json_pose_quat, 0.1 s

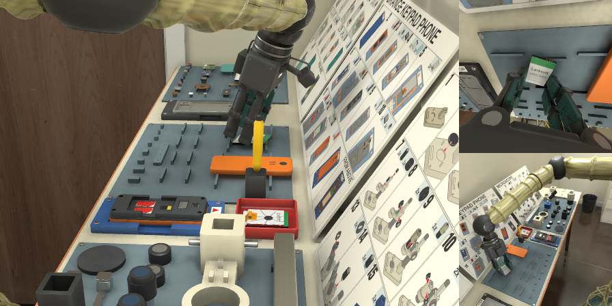R 683 145 33, -29 16 -94, -34 -94 -5, 39. Base. Camera 726 -852 404, -7 92 -39, 100 7 0
{"arm": {"position": [0.683, 0.145, 0.033], "rotation": [0.053, -0.972, 0.165, 0.160], "gripper": 0.039}, "base": [0.000, 0.000, 0.000]}

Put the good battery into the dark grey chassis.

{"arm": {"position": [0.684, 0.145, 0.033], "rotation": [0.053, -0.972, 0.165, 0.159], "gripper": 0.030}}
